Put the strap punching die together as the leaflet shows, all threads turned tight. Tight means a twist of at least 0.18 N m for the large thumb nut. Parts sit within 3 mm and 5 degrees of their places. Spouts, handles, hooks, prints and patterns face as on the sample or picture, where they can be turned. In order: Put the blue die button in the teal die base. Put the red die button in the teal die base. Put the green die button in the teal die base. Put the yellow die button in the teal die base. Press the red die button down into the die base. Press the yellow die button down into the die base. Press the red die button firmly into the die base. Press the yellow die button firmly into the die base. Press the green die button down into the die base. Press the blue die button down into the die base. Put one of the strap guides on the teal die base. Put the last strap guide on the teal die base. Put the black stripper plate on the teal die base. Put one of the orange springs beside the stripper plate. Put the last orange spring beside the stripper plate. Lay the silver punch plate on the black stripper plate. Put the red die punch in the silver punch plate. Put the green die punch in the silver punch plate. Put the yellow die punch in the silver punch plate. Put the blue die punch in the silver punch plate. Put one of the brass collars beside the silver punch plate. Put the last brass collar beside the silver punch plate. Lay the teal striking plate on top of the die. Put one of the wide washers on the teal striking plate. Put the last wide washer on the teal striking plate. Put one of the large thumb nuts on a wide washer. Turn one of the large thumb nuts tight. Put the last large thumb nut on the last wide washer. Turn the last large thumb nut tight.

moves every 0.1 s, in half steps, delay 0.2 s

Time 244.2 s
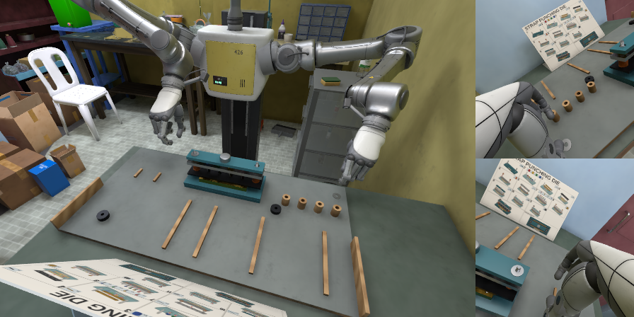C539 R453595392510599492463496407017t516528622i517574624m507547580r489544571e392509458 L576608366486599501542505591022t515476622i517422624m506453581r489457571e640542463

R403480556495476482500 L501532498494500489500t501499497m500500501r500500501
R403480556495478482500 L500530500494500489500r500500501
R410482551496480485500e427536627 L498524499t501497499
R424486544497482488500e448536606 L497518501t501495500
R450498527498488490500e468528569 L502516501499498497500t500493499i501506498m500500499r500500499
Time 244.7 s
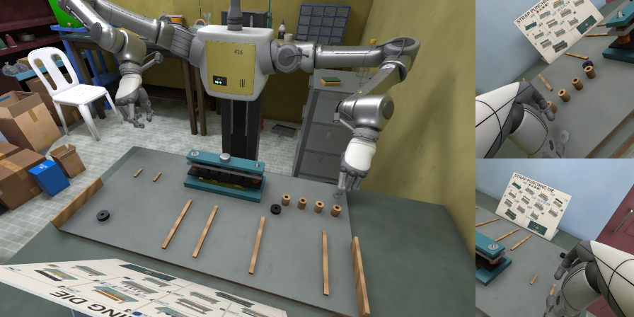C539 R428589407526596490483495402017t516528622i517574624m507547580r489544571e360516491 L576617365496600496543505590024t515479622i517425624m507453580r489457571e641550460

R471512515499494493500 L502516501t500499500i500499500m501500500r500500501
R489514506 L500512500t500499500i500499500m501500500r500500501
Lm500500501
hold
L500496504m499500500r500500499
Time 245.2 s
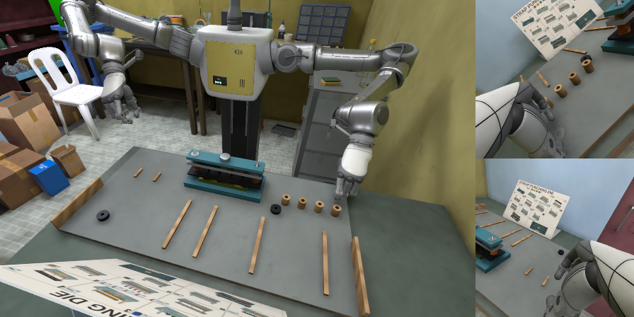C539 R418590412533594491490494401017t516528622i517574624m507547580r489544571e352522508 L576622364498600496542505591020t516475622i517425623m507453580r489457572e641554459

hold
hold
L501506503
L501512503
L501514503
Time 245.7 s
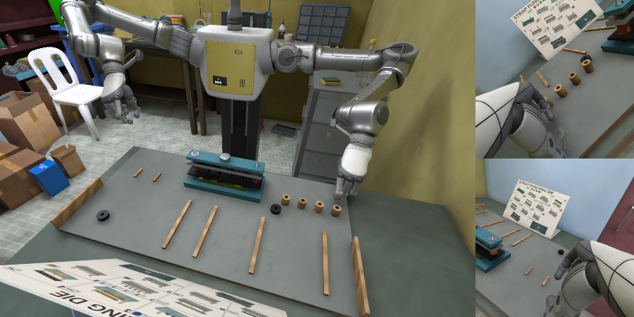C539 R418590412533594491490494401017t516528622i517574624m507547580r489544571e352522508 L576621365498600496542505591019t516474622i517425623m506453580r489457571e641554459

L502512501498502499500
L499508502
L499502502
hold
hold
